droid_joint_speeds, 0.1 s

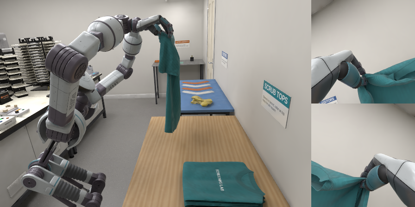R joints 11 147 75 100 67 -78 83, 717 -82 721, 71 -4 -70, 68 -23 70, 0, tips 21 47 155, 29 65 156, 6 63 154. L joints 148 47 -50 93 63 -75 38, 778 243 722, 67 -24 -70, -71 5 -70, 0, tips 20 -45 155, 29 -65 155, 3 -63 155. Torso joints 280. Base. Camera 553 -1234 763, 6 94 -35, 99 -9 -7

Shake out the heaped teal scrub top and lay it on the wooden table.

[0.00, 0.00, 0.00, 0.00, 0.00, 0.00, 0.00, 1.00, 0.000, 0.000, 0.000, 0.000, 0.000, 0.000, 0.000, 0.000, 0.000, 0.00, 0.00, 0.00, 0.00, 0.00, 0.00, 0.00, 1.00, 0.000, 0.000, 0.000, 0.000, 0.000, 0.000, 0.000, 0.000, 0.000, 0.000, 0.000, 0.000, 0.00]
